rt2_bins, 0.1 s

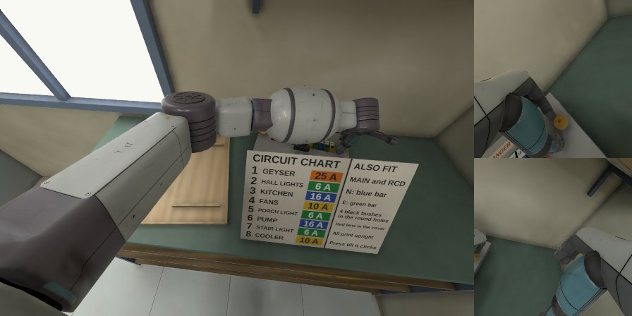R 470 -547 409, 0 0 -100, 87 -49 0, 119, tips 21 -14 152, 30 130 154, 6 130 155. L 699 -385 89, 3 -1 -100, -87 48 -3, 16, tips 21 -33 154, 23 -83 155, 9 -54 93. Base. Head 3 52. Camera 197 4 623, 62 3 -79, 5 -100 0

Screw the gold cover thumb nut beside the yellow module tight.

0 128 128 128 128 128 128 0 128 128 128 128 128 128 128 128 128 121 118 128 128 128 128 223 128 128 128 128 128 128 128 128 128 128 128 128 128 128
